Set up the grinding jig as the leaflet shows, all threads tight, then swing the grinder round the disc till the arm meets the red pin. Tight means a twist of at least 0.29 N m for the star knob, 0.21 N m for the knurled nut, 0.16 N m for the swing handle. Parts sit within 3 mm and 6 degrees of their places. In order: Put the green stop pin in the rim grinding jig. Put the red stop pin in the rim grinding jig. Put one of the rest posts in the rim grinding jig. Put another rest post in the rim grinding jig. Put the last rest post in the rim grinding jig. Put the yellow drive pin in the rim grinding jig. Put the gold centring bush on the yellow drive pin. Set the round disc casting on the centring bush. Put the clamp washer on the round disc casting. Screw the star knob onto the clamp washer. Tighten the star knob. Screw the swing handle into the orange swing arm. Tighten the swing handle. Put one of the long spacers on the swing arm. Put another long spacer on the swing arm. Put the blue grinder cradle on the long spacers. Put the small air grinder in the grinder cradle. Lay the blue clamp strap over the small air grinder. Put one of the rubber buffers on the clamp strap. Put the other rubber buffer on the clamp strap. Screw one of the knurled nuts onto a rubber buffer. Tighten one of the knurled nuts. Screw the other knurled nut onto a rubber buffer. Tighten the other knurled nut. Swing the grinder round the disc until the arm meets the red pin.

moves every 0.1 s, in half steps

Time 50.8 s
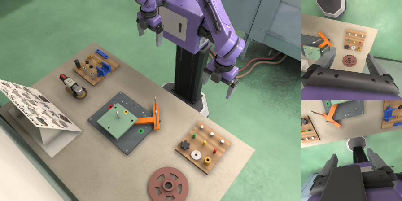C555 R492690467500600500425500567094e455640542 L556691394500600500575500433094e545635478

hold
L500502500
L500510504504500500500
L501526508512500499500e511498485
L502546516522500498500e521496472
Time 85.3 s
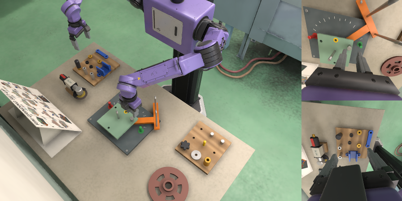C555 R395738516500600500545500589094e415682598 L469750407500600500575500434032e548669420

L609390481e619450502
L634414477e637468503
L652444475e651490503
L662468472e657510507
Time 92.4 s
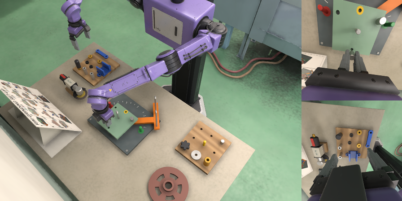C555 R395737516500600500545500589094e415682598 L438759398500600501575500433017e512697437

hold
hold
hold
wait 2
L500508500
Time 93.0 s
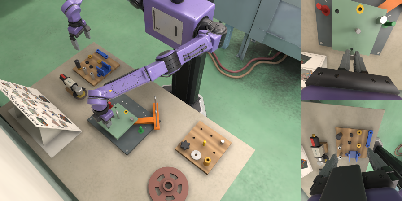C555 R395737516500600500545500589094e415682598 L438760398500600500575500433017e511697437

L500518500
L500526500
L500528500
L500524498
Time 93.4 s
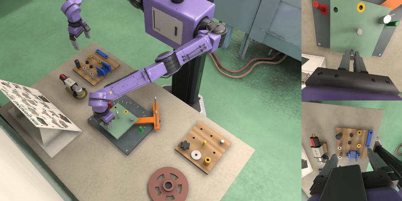C555 R395738516500600500545500589094e415682598 L438764398500600500575500433017e511699438

L500520500
L500518500
L500518500
L500514500
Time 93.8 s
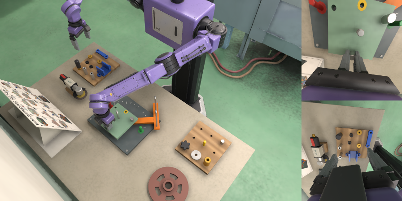C555 R395737516500600500545500589094e415682598 L438767398500600500575500433017e510702439

hold
hold
L502502500500500500515
hold
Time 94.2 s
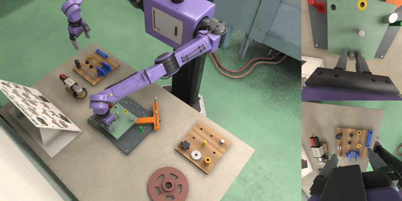C555 R395738516500600500545500589094e415682598 L438768398500600500575500433032e510702439

hold
hold
L500496500
L500478500
L502456500
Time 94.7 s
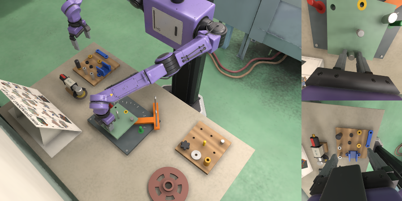C555 R395738516500600500545500589094e415682598 L438767398500600500575500433032e511702438

L520434496
L546422494e568406437
L581422488e607388421
L617430487e635388421
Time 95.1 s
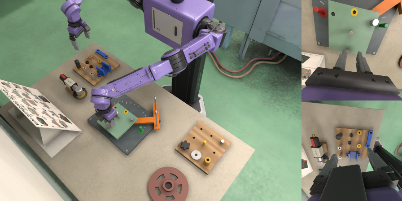C555 R395738516500600500545500589094e415683598 L443755397500600500575500433032e520688430

L643444484e652400429
L655458483e657420444
L659470482e657444457
L661478480e656460471
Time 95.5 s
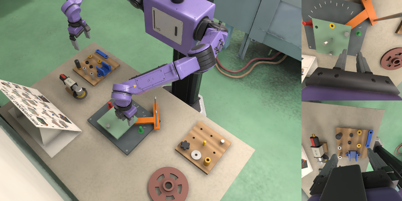C555 R396737516500600500545500589094e415683598 L464748394499600499575500434032e546673419

L663486480e655474481
L663490480e654488491
L663496482e653504499
L663498482e653520507
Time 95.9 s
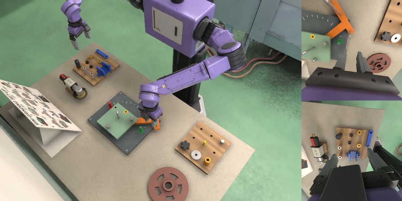C555 R395738516500600500545500589094e415683598 L495745390499600500575500434032e572669416

L663504480e652536515
L663508480e649554524
L663514480e646574532
L663518480e639600541
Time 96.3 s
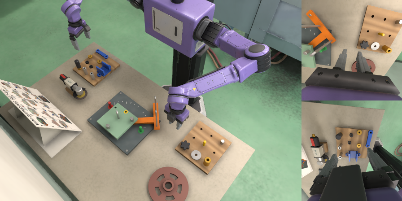C555 R395738516500600500545500589094e415683598 L522746387499600500575501434032e599678420

L661524480e629632550
L659530481e610662558
L657540481e585676568
L655548481e564662578
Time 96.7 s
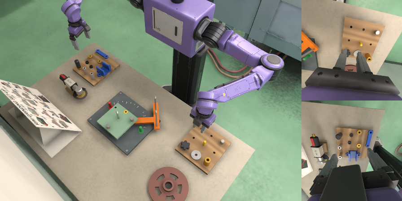C555 R396737516500600500545500589094e415682598 L548750384498600500574501433032e619703429

L649564483e544640582
L637576485e528618580
L607580490
L574578493
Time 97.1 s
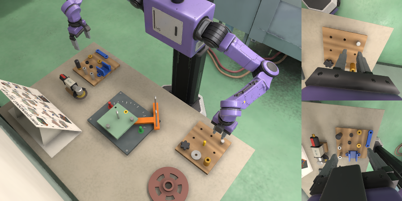C555 R396737516500600500545500589094e415683598 L568759381498600500574501433032e625725443

L542562496
L520544498
L508522499
hold
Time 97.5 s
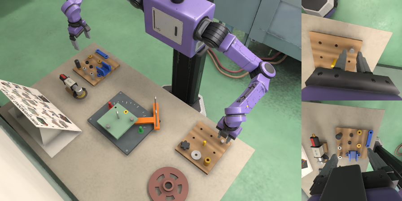C555 R395737516500600500545500589094e415682598 L576769380500600500574501433032e625731446

hold
L500502500
hold
hold
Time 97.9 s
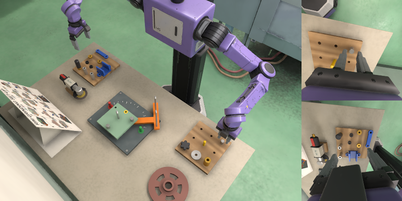C555 R395737516500600500545500589094e415682598 L576770380500600500575500433032e625731446

hold
L500518500
L498536500
L498552500e501508506
L498552500
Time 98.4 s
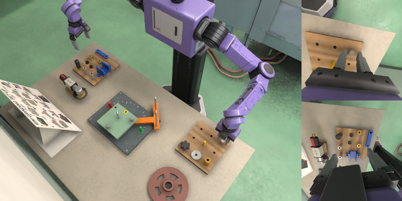C555 R395737516500600500545500589094e415683598 L575774380500600500575500433032e624732447

L500538500
hold
hold
L500500500
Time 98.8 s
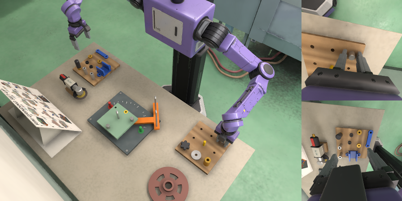C555 R395737516500600500545500589094e415683598 L575779380500600500575500433032e625733448

hold
L500500500500500500468
hold
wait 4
L500498500
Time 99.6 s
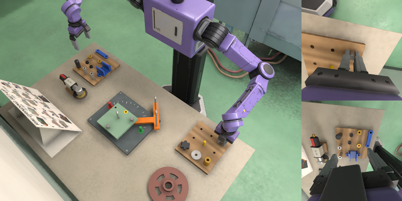C555 R395737516500600500545500589094e415683598 L575779380500600500575500433017e625733448

L500486500
L500472500
L494454503
L484442506
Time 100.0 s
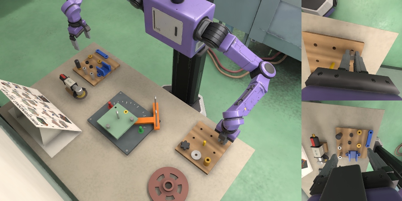C555 R396737516500600500545500589094e415683598 L575774380500600500575500433017e625731447

L457424514e501456472
L428410525e496442458
L397402536
L378404544
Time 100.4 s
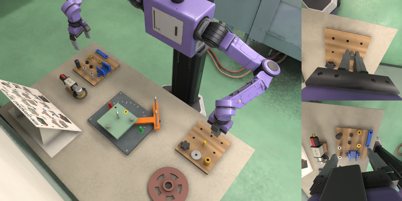C555 R396737516500600500545500589094e415682598 L563760384500600500575500433017e625722441

L366410549
L358416552
L354422552
L350428553500500502500
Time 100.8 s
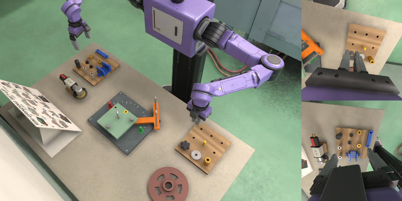C555 R396737516500600500545500589094e415682598 L540746393501600500575499433017e617700428

L349434555
L347440555
L345446555e371386472
L343452556e362406481
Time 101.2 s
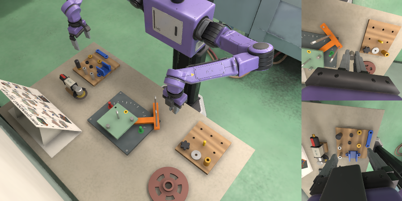C555 R395738516500600500545500589094e415682598 L514736402501600500575499433017e598675421

L339458558e354424490
L337466558e349438499
L337474558e346452509
L337484558e345470515
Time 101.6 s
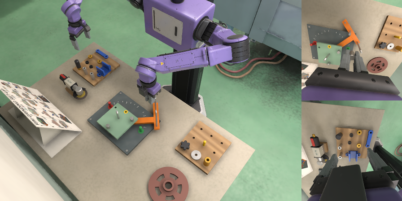C555 R395737516500600500545500589094e415682598 L487730412502600500575499433017e572663420

L337498558e344486523
L337514558e344504529
L343540556e348524533
L352564553e357544536
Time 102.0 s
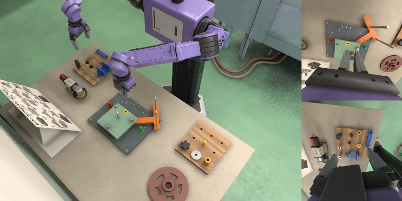C555 R395737516500600500545500589094e415682598 L464732421502600500575499433017e546663424

L376596544e376562530
L403616534e398572524
L438616520e431568513
L465600509
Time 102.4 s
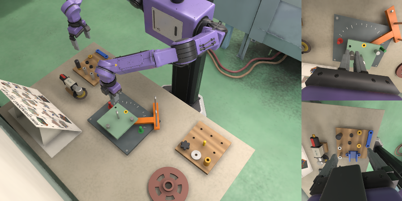C555 R395738516500600500545500589094e415682598 L445752428501600500575499433017e526674429

L484570502
L496544498
L500522498
hold
